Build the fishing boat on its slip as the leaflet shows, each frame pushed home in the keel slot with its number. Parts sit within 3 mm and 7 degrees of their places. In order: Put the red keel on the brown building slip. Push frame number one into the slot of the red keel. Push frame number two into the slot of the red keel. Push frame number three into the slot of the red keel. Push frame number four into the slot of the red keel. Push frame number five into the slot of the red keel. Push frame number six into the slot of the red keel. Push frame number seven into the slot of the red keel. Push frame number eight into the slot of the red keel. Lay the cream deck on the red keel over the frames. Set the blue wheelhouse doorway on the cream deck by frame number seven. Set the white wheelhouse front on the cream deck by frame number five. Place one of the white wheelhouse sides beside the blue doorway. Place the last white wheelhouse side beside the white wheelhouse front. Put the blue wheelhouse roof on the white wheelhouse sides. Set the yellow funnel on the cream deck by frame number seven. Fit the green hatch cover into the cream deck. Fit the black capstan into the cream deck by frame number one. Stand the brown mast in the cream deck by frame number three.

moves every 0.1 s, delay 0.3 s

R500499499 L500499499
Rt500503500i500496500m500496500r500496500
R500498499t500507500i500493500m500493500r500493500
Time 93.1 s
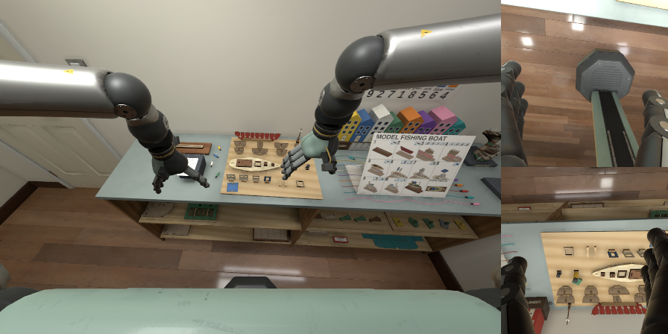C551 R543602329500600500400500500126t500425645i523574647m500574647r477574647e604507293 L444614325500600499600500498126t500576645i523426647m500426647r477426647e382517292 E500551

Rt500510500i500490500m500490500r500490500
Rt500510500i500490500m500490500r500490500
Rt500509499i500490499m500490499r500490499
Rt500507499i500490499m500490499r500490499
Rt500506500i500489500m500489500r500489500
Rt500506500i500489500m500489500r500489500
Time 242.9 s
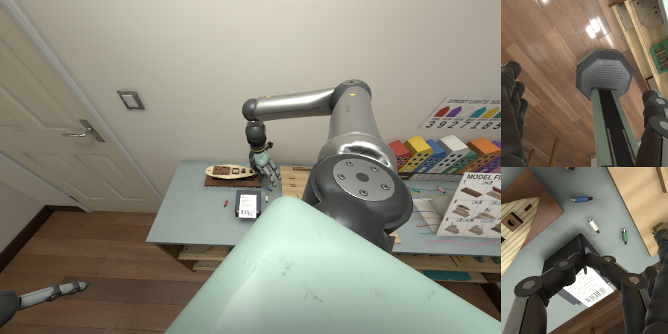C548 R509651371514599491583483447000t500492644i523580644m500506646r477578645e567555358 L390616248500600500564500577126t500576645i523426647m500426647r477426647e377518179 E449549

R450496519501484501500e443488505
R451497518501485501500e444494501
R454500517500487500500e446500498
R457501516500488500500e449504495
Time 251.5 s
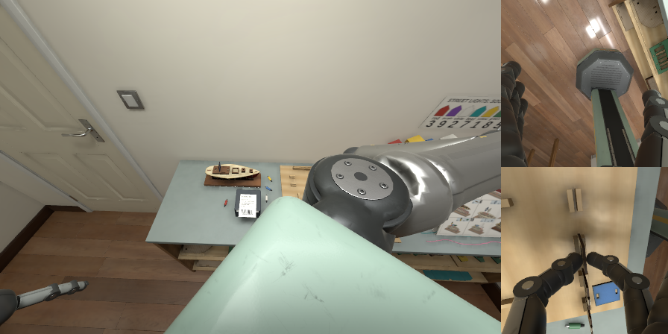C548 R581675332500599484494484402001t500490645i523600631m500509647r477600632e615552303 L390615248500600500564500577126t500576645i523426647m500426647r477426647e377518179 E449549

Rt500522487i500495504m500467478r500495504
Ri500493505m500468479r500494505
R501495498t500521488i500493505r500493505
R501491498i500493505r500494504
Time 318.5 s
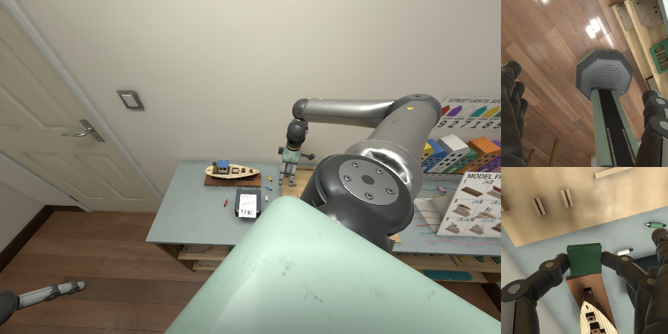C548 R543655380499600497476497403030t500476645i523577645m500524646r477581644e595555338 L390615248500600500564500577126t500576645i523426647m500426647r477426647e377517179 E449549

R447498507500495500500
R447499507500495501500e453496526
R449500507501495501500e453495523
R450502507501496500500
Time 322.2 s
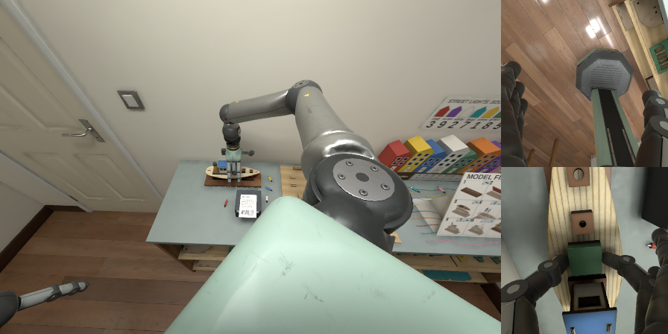C548 R479665390501600496497496400034t500474645i523577645m500526647r477581644e538558365 L391616247500600500564500577126t500576645i523426647m500426647r477426647e378518179 E449549

Ri500514492r500512493
Rt500495500i500514492m500503500r500515490
Rt500498500i500513491r500513490
Ri500512492r500508493
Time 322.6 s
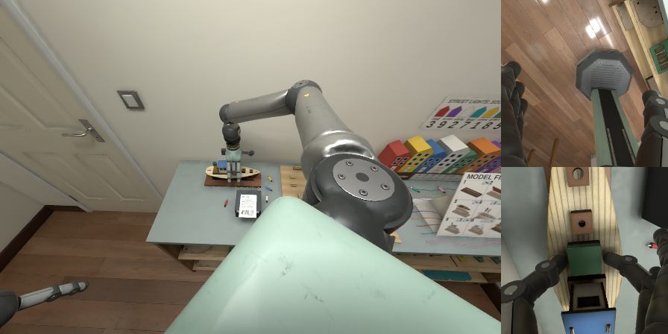C548 R479665390501600496497496400041t500470645i523581644m500530646r477584643e538558365 L391616247500600500564500577126t500576645i523426647m500426647r477426647e378518179 E449549

Ri500510493r500507495
R501497499i500507495
R501493499r500506494
R500489499
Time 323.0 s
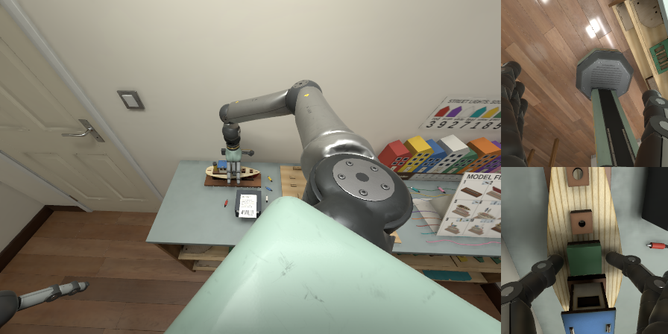C548 R479665390501600496497496400046t500467645i523598633m500531646r477595635e538558365 L391616247500600500564500577126t500576645i523426647m500426647r477426647e378518179 E449549

R500484498e500491500
R504482498t500503500m500498500
R513483497t500505500m500495500r500501500
R525486494t500505500
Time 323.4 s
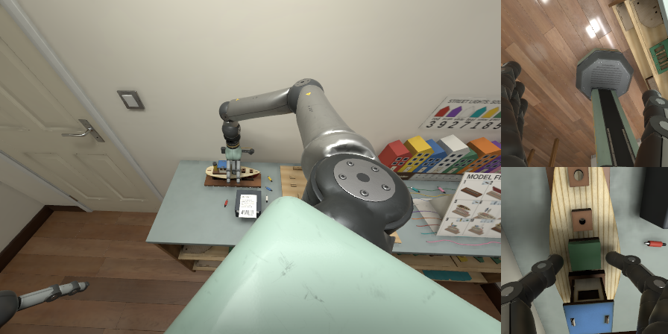C548 R479662390501600496497496400046t500467645i523602630m500531646r477602629e539557365 L391616247500600500564500577126t500576645i523426647m500426647r477426647e378518179 E449549

R535489491t500505500m500495500
R543493489t500502500m500499500
R548496489500501500500t500506499i500499501m500493499r500498502
R550498489t500502500i500500499m500499500r500499500
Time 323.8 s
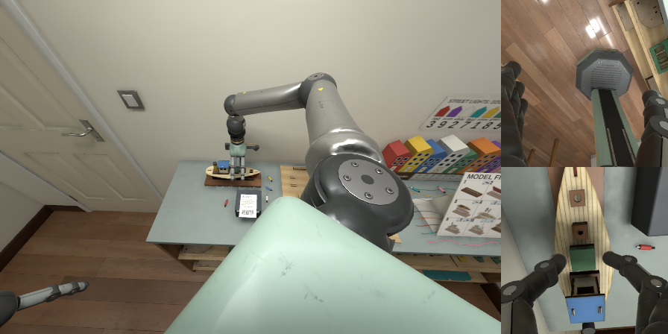C548 R487655389501600497497497400038t500471645i523602629m500527646r477604628e546553364 L391616247501600500564500577126t500576645i523426647m500426647r477426647e378518179 E449549

R552500488t500504499m500496499
R552502487499500500500t500499500m500501501r500501499
R553503487t500499500i500504496
R553504487i500504496r500503498
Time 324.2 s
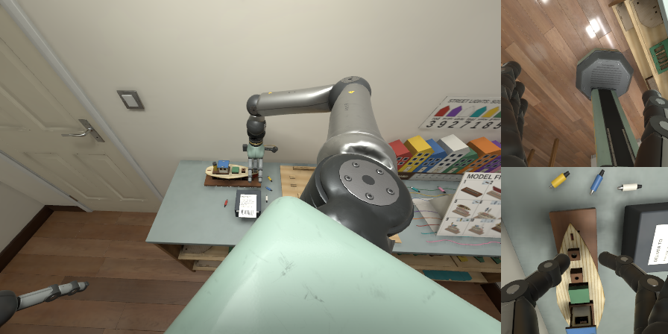C548 R507654385501600497496497400030t500475645i523601630m500523646r477601631e566553359 L391616248500600500564500577126t500576645i523426647m500426647r477426647e378518179 E449549

R553505487r500504497
R552506487r500502498e534505469
R553506487
R552506488r500501499
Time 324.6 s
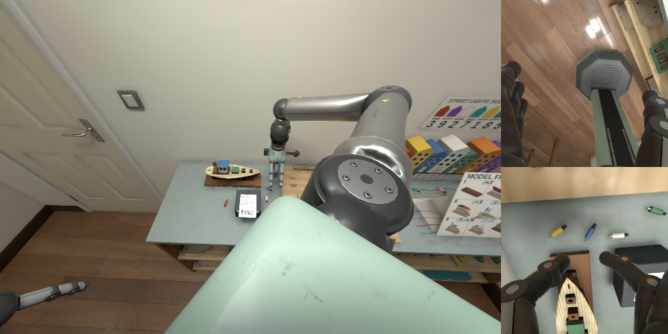C548 R530656380501600496496496400031t500475645i523599632m500524647r477601631e585554347 L390616248500600500564500577126t500576645i523426647m500426647r477426647e377518179 E449549

R553507488i500504496
R552507488500501500500e523500469
R552507487e520501470
R553507487i500504496e518499470
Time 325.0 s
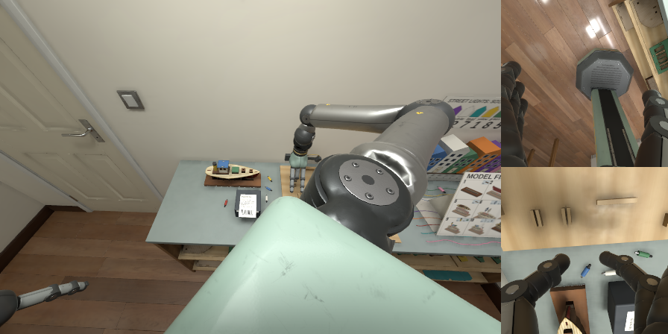C548 R553659375501600496496496400032t500475645i523599633m500524647r477601631e599556333 L390616248500600500564500577126t500576645i523426647m500426647r477426647e377518179 E449549

R553507488500500500500e515497472
R553508487e512497476
R552507488i500504496e510497478
R553507488e508495480
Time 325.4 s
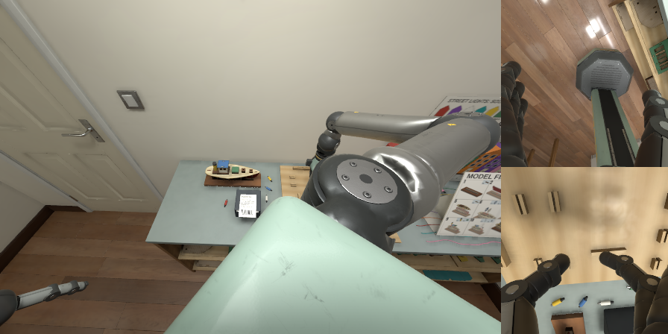C548 R576662370501600496496496400032t500474645i523598633m500524647r477601630e609555319 L390615248500600500564500577126t500576645i523426647m500426647r477426647e377518179 E449549

R553508487e507497484
R553507487500501500500i500504496e505497487
R553507487e504499490
R552507488e503501494
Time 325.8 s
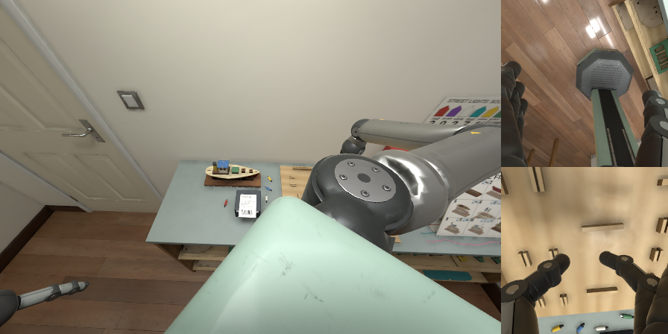C548 R599666365501600495496495400032t500474645i523598633m500524647r477601630e613554309 L390616248500600500564500577126t500576645i523426647m500426647r477426647e377518179 E449549

R552507488e501501497
R552507488500500499500i500504496e500504501
R549506488
R546506489500500500500
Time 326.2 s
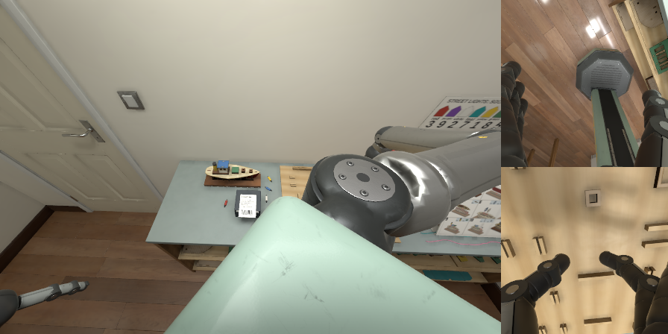C548 R623670360500600495495495400032t500474645i523598633m500524647r477601630e615553304 L390616248500600500564500577126t500576645i523426647m500426647r477426647e377518179 E449549

R540505490
R533503492i500504496
R522502494
R513501496
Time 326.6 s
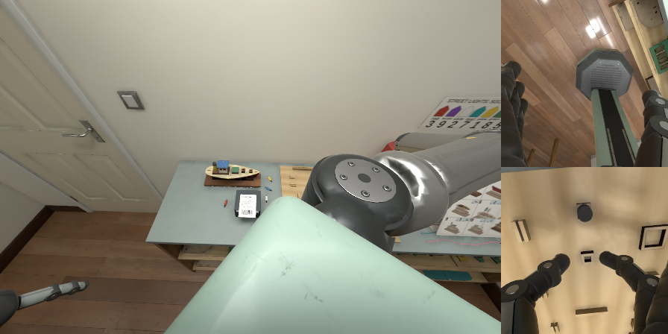C548 R644673356500600494495494400032t500474645i523598634m500524647r477601630e614556306 L390616248500600500564500577126t500576645i523426647m500426647r477426647e377518179 E449549

R506500497
hold
Ri500504496
hold
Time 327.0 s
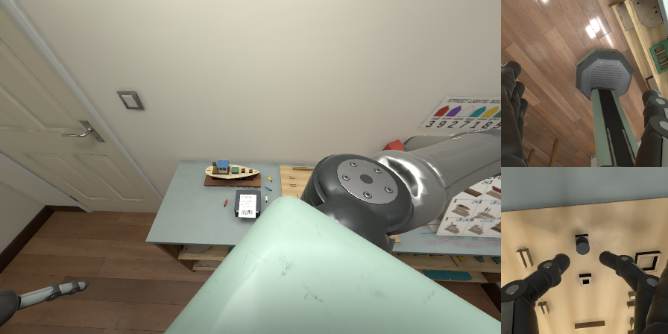C548 R652674354500600494495494400032t500474645i523597634m500524647r477601630e613558309 L390616248500600500564500577126t500576645i523426647m500426647r477426647e377518179 E449549

R500502499500501500500t500502500i500505495m500497500r500501499
R500511499t500504500m500494500
R499518500t500504500
R499518500t500504500m500494499e496522505
R500513500500500500500t500504500m500494499e496520503
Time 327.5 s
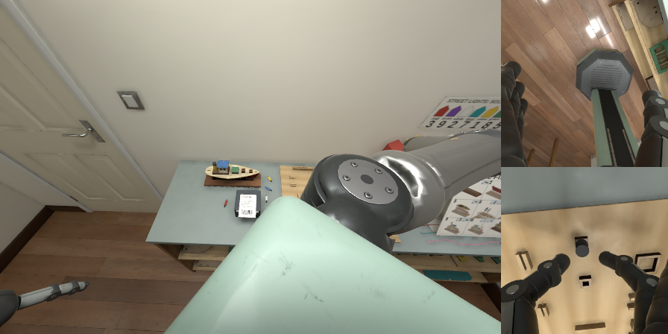C548 R652675354500600494494494400030t500475645i523597634m500523647r477601630e613559310 L390616248500600500564500577126t500576645i523426647m500426647r477426647e377518180 E449549

R500507498t500504500m500495500e498511503
Rt500504500m500496500e500504502
Rt500504500m500496500
Rt500504500m500495500
